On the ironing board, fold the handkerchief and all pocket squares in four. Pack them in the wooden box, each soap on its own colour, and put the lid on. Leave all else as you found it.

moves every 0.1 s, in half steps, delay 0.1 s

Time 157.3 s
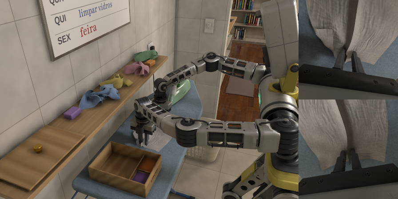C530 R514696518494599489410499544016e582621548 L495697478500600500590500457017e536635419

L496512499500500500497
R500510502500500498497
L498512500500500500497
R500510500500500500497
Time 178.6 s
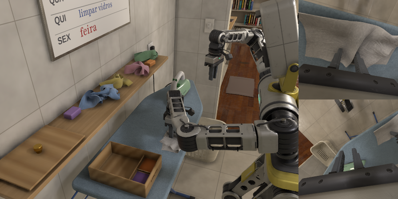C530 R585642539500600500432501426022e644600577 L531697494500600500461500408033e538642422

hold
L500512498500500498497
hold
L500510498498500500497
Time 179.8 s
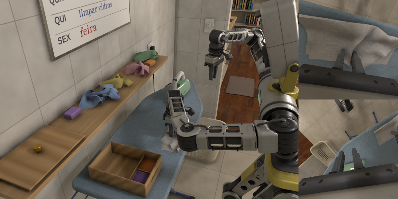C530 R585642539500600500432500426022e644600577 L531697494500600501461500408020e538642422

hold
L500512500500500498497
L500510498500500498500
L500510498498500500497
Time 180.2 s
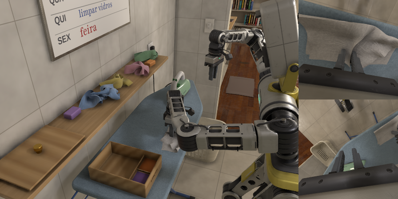C530 R585642539500600500432500426022e644600577 L531697494500600501461500408017e538642422

hold
L500512498498500500497
hold
L500512498500498498497
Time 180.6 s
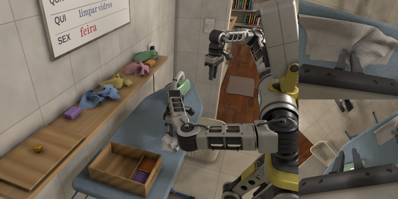C530 R585642539500600500432500426022e644600577 L531697494499600500461500408014e538642422

hold
hold
L500510498
hold
hold
L500512498
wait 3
L500510498
hold
hold
L500512498
hold
hold
L500510498
hold
hold
L500500500500500500500
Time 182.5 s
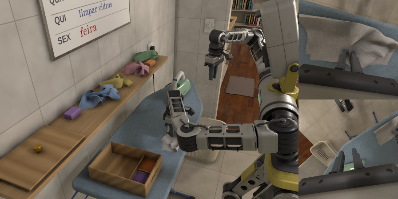C530 R585642539500600500432501426022e644600577 L531697494500600501462501408013e538642422

hold
L500502502500500500497
hold
hold
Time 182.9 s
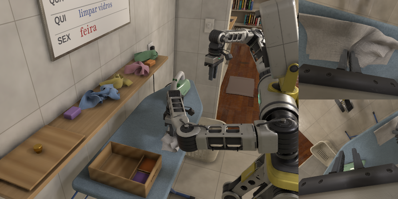C530 R584642539500600500432501426022e644600577 L531697494499600501462501408008e538642422

L498502500500500500497
L500500500
hold
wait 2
L500500500500500500540
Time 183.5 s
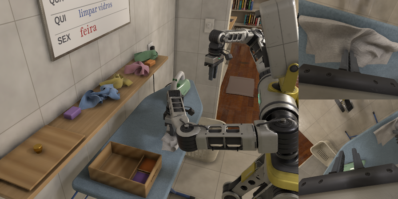C530 R584642539500600500432501426022e644600577 L531697494499600501462501408002e538642422

L500500500500500500540
L500500500500500500540
L500500500500500500536
hold
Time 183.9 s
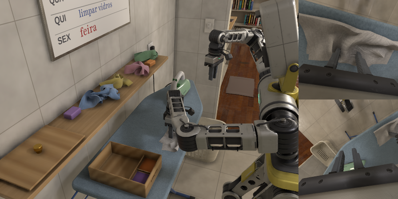C530 R584642539500600500432501426022e644600577 L531696494499600501462501408044e538642422

hold
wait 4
L504500497
L511500491498500498500
L518492488
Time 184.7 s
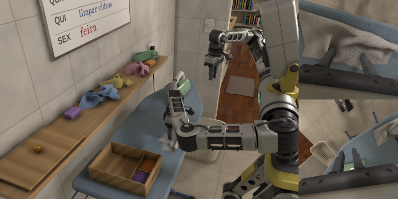C530 R584642539500600500432501426022e644600577 L531696494499600501462501408068e538642422

L522480489
L524474489498502500500
L522474489
L517480490
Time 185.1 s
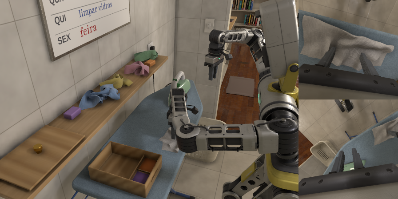C530 R584642539500600500432501426022e644600577 L535693491500600500461500408068e537641419

L513486494
L506494497
L502498498
hold
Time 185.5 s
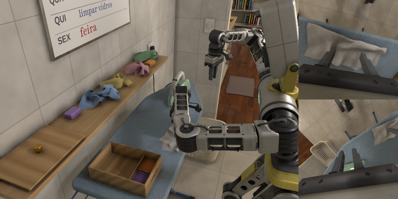C530 R584642539500600500432501426022e644600577 L538690490500600499461499408068e537640418

hold
L508500497500500500497
L519502492
L528504490500500500497
L532504486
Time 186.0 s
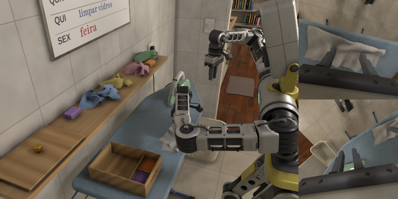C530 R584642539500600500432501426022e644600577 L540690489500600499461500408065e536640417

L530506488500500500497
L523510491
L515514496
L506518499
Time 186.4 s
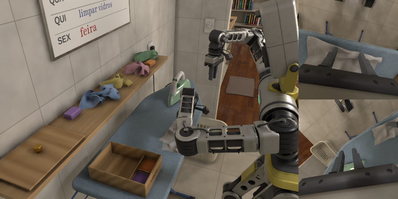C530 R584642539500600500432501426022e644600577 L546691487500600500461500408059e536642415

L500520500
L500518500502500500497
L500510500
hold
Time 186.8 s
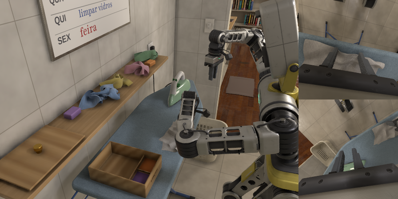C530 R584642539500600500432501426022e644600577 L547695486500600500461500408056e537644415

hold
hold
hold
L500502500500500500503
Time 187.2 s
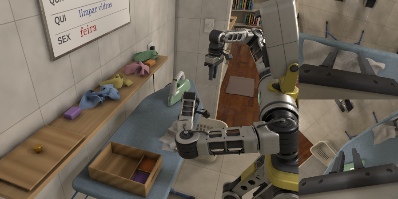C530 R584642539500600500432501426022e644600577 L547695486500600500461500408056e537644415

L500504500500500500503
L500506500
L500506500
L500506500500500500497
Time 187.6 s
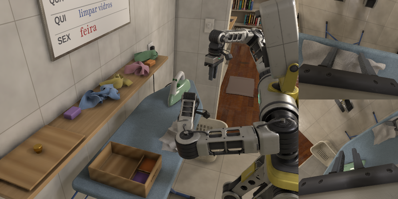C530 R584642539500600500432501426022e644600577 L547696486500600500461500408059e537644415

L500504500
L500504500
L500506500
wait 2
L500506500498500498503
L500506500498500498497
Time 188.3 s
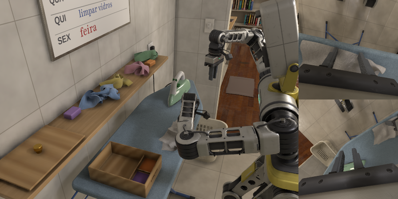C530 R585642539500600500432501426022e644600577 L547697486500600500461500408056e537645415

L500508500500500500500
L500508498500500500497
hold
L500508500500498498497
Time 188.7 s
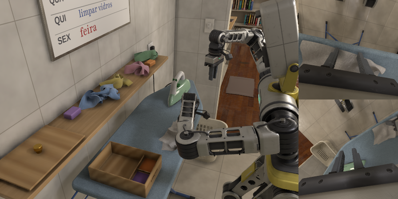C530 R585642539500600500432501426022e644600577 L547697486500600500461500408051e537645415

L500510500
L500510500500500500497
hold
L500508500500500498497
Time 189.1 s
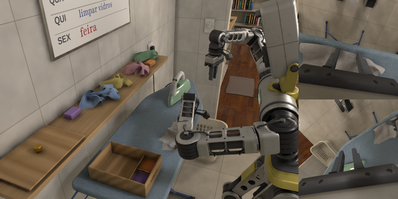C530 R585642539500600500432501426022e644600577 L547697486500600500461500408046e537645415

hold
L500510498498500498497
hold
L500510500500500500497
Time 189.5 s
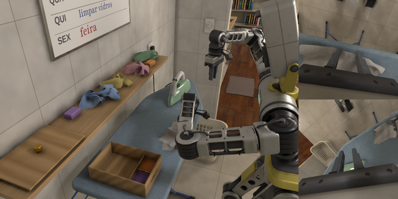C530 R585642539500600500432501426022e644600577 L547697486500600500461500408042e537645415

hold
L500508500500500498497
hold
L502508500500500498497
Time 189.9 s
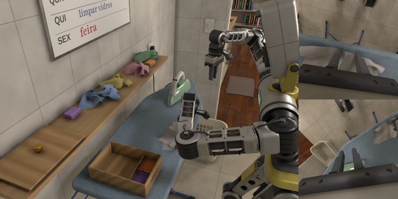C530 R585642539500600500432501426022e644600577 L547697486500600500461500408038e537645415

hold
L500510500500498500497
hold
L502510500500500498497
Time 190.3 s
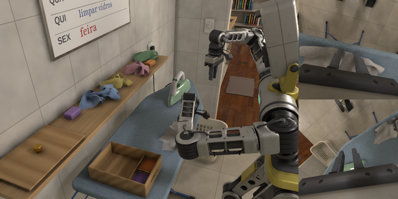C530 R585642539500600500432501426022e644600577 L547697486500600500461500408034e537645415

hold
L500508498498500498497
hold
L500508500500500500497
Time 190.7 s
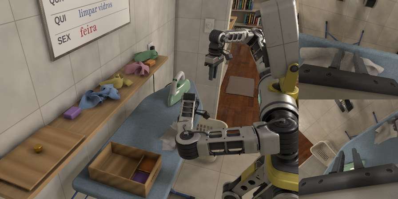C530 R585642539500600500432501426022e644600577 L547697486500600500461500408031e537645415

hold
L500510500500500498497
hold
L500510500500500500497
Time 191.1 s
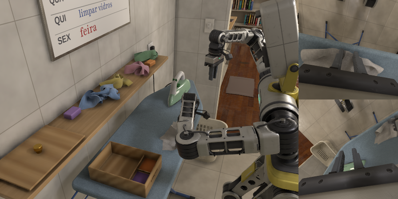C530 R585642539500600500432501426022e644600577 L547697486500600500461500408027e537645415

hold
L500510500500500498497
hold
L500508500498500498497
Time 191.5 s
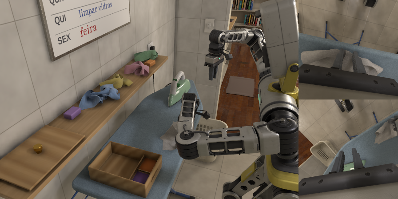C530 R585642539500600500432501426022e644600577 L547697486500600500461500408024e537645415

hold
L502510500500500500497
hold
L500510500500500498497
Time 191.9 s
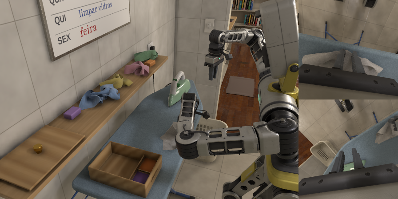C530 R585642539500600500432501426022e644600577 L547697486500600500461500408021e537645415

hold
L500508500500500500497
hold
L502510500500500498497
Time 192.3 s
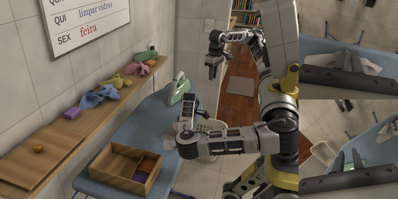C530 R585642539500600500432501426022e644600577 L547697486500600500461500408018e537645415

hold
hold
hold
L502508500
hold
L502510500
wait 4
L502508500
hold
L502510500
hold
hold
hold
L500500500500500500500
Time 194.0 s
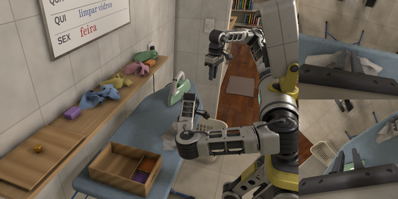C530 R585642539500600500432501426022e644600577 L547697486500600500461500408016e537645415

hold
L500502502500500500497
hold
hold
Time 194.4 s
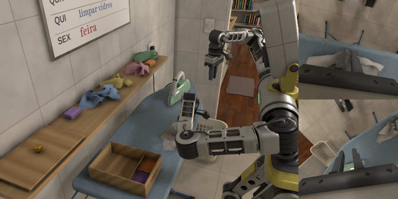C530 R584642539500600500432501426022e644600577 L547697486499600500461500408015e537645415

L500500500
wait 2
L500500500500500500497
L500502500500500500540
L500502500500500500540
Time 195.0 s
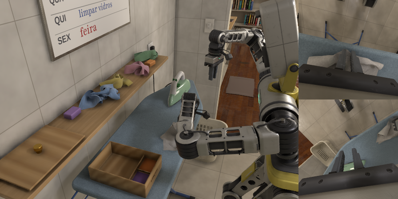C530 R584642539500600500432501426022e644600577 L547697486499600500461499408013e537644415

L500502500500500500540
L500500500500500500517
hold
hold
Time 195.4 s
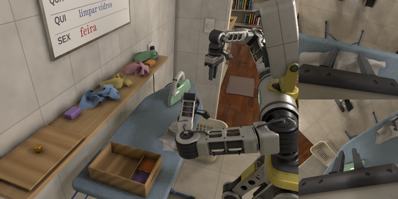C530 R584642539500600500432501426022e644600577 L547697486499600500461499408060e537644415

hold
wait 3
R496506497500498500534 L500492500500506498497
R493512495500496502500 L498482500500512498500
R489518492501492504500 L494464497500520498500
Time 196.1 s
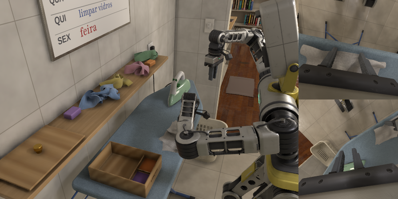C530 R584642539500600500433500426034e644600577 L547696486500600500459500409057e537644415

R487520490501490504500 L495450495500528500500
R485520490502490502500 L495452495502534500500
R483520490503490504500 L493464493502538498500
R483520490503492504500 L491474491500538498500
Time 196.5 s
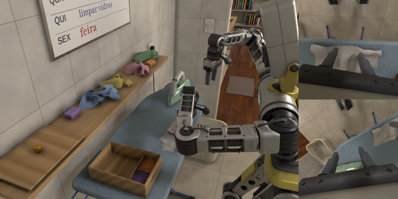C530 R581646537498600501438500422056e641600577 L546687485500600500442500418057e536639414

R485518490502492502500 L491480489500536500500
R487514492500492502500 L491484489500536500500
R487514492502492502500 L490486487500538500500
R487514492501494504500 L490486485500538500500
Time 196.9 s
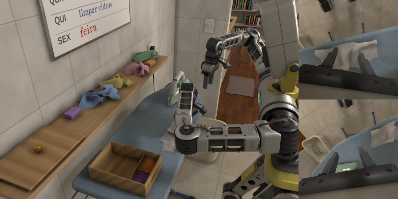C530 R578650535496600503443500418056e638599577 L544682483501600501422501438057e535636412

R487512492502494502500 L490486485500538500500
R489512492502494502500 L490488485502538500500
R487512492502494502500 L488488482502538500500
R489510494500494502500 L488490482500538500500
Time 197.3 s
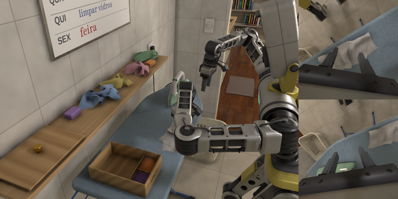C530 R575653533493600504447500415056e635599576 L542679480501600501407501463057e534634408

R489510494500496502500 L488492482500538500500
R489510494502496502500 L488492482500536500500
R489510492502494502500 L488492482500536500500
R489510492502494502500 L490494483500538500500
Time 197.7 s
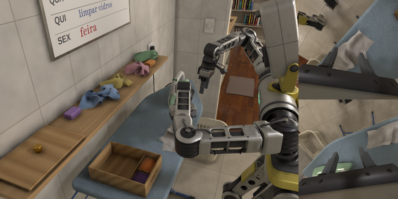C530 R573655532492600504450500413056e632599576 L539677476501600501400501491057e534633404

R489510494500496502500 L490496485500538500500
R489510494500496502500e491494495 L490496485500536500500
R489512494502494502500 L492498485500536502500
R489512494502494502500 L492500487500536502500
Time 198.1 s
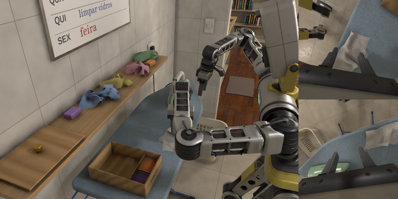C530 R570658531490599504454499411056e630598575 L537676472502600501402501519057e534632401

R489512494502494502500 L491500489500536502500
R489512494502496502500 L491500491500536502500
R489512494500496502500 L491500491498536502500
R489512494499494504500 L491500491497534504500
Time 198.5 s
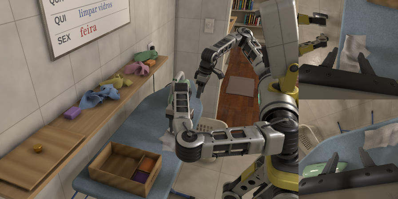C530 R568660529489599506457500410056e627598574 L535676470500600500411500545057e534632398

R489514494501494504500 L491500491499534504500
R489514494501494504500 L493500491499536504500
R489512494 L493500491497538504500
R489512494502496502500 L491500493497538504500
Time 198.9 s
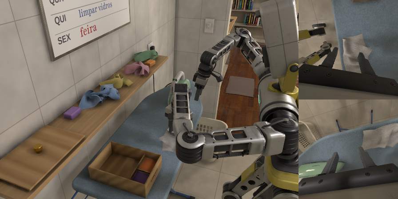C530 R565663528486599506461500408056e625599574 L533676468497600500426498567057e534631397

R489512494501494504500 L491500493499536504500
R489514494501494504500 L491500491499536504500
R491514495501494504500 L493500493497538506500
R489512494500494502500 L493500493497538506500
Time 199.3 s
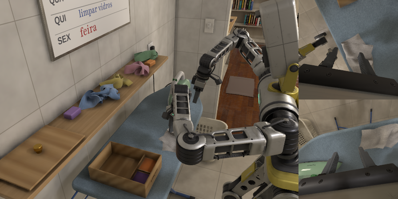C530 R563666527483598506465500406056e623599574 L531676466494600500448497585057e534631395

R488512496500494502500 L493500493497538504500
R488512496501494504500 L493500493499538504500
R489514494501494504500 L493500495499538506500
R489514494501494504500 L495500495497538506500
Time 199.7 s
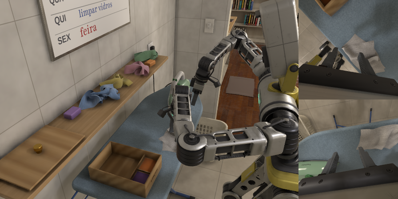C530 R560669526481598506469499405056e621600573 L530676465490600501475497597057e535630393

R488514496501494504500 L495500495497538504500
R490512497501494504500 L493500495499536504500
R491512495501494504500 L492500497499536506500
R490512497501494504500 L494500497497534506500
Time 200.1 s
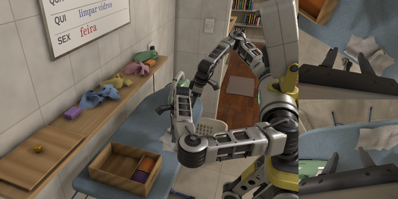C530 R558672525477597506474500404056e619601573 L528676463487599503504498600057e535630390

R490512497 L496500497497530504500
R492508497500496502500e495496495 L498500500500524502500
R494506499 L498500500500516502500
R498502500 L498500500500508502500
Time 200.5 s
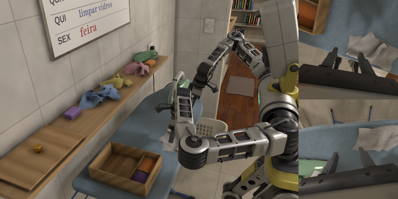C530 R556674524475597506477500403056e617602572 L527676463485599505526499596057e535630389

hold
hold
hold
R492500497502500502500 L499500510502504502500
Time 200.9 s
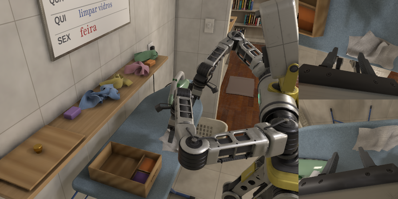C530 R555674524475597505478500403056e617602572 L527676463484599505530500595057e535630388

R483502494501500506500 L495500520503510506500
R473506488501500508500 L492504531507516511500
R467510488503500510500 L489508541508520513500
R464514485502500514500 L488512545508524515500
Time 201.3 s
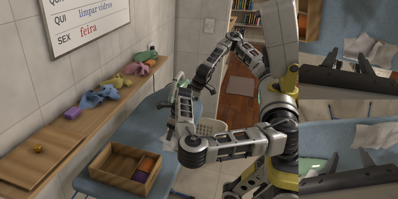C530 R551675523470595507478500402056e614602571 L526676468479597511539498592057e535630390

R466518485502500514500 L490514545510526517500
R468520486504500515500 L490518543510526517500
R470524486504500515500 L491522541510524517500
R471528488502500512500 L491526539510524515500
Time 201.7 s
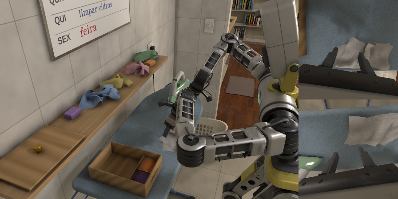C530 R544679520460591509478500403056e608603568 L523680478470593522556498583057e535632394

R475530491502500512500 L491526537510522515500
R479530491502500512500 L492528533508520513500
R483532492503498510500 L496530530507518511500
R487536492501498508500 L497534524507514509500
